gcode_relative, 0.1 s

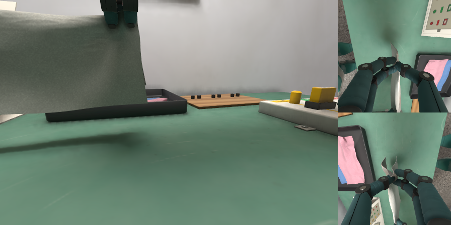R 410 -19 170, 8 0 -100, -100 1 -8, 0, tips 0 -8 141, 12 7 143, -12 2 145. L 409 166 168, 8 1 -100, 100 0 8, 0, tips 0 8 141, 12 -5 143, -12 -1 144. Base. Head -14 14. Camera 179 -23 102, 94 -24 -25, -25 -97 0

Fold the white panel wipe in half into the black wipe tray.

T1 G91 G1 X4.3 Y-4.0 Z0.5 A-0.1 B-0.2 C0.0 S0.0
T2 G91 G1 X4.3 Y-3.4 Z0.5 A-0.1 B-0.2 C0.0 S0.3
